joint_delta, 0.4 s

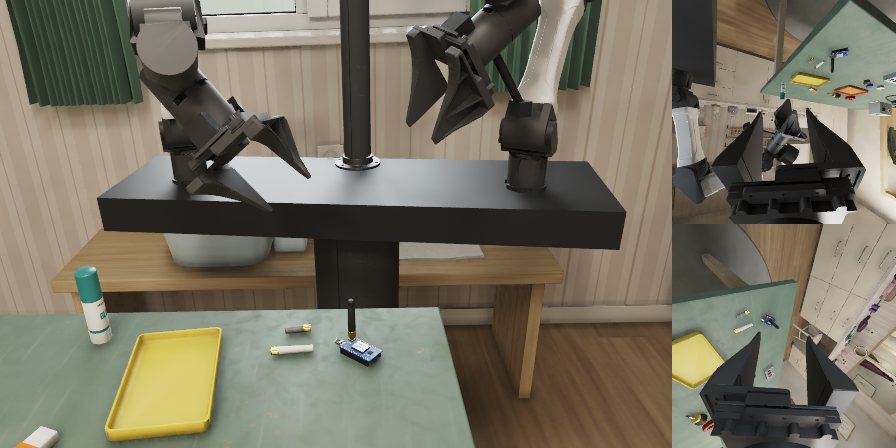R joints 24 15 99 37 57 29, 379 -36 168, 14 65 -74, -12 76 64, 62. L joints 24 -37 134 36 60 -14, 259 132 213, 38 -71 -60, 81 57 -15, 59. Camera 1003 135 410, -90 -16 -41, -16 99 -4

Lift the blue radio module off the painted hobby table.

R569606362523595308497 L483528485497471471496
